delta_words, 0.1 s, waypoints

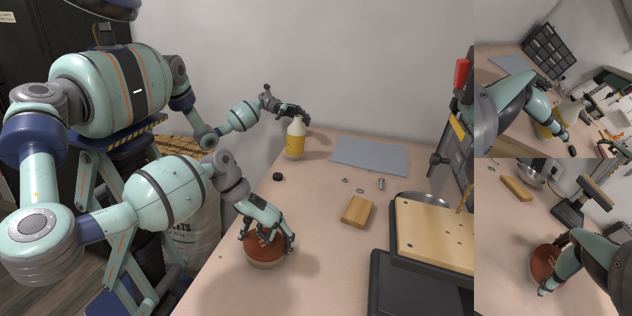R 64 489 479, 2 100 -4, 95 -3 -32, 95, tips 16 -7 125, 24 102 125, 6 103 126, -10 43 56. L 219 403 1042, -8 11 -99, -100 1 8, 96, tips 15 12 123, 21 -106 124, 4 -106 125, -13 -107 122. Camera 529, 0 49 87, 100 0 0

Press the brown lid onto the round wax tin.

R down 1 near 1 tipaway 0 close 14t500518503i498485503m500495500r500500500 L right 0 tipaway 1
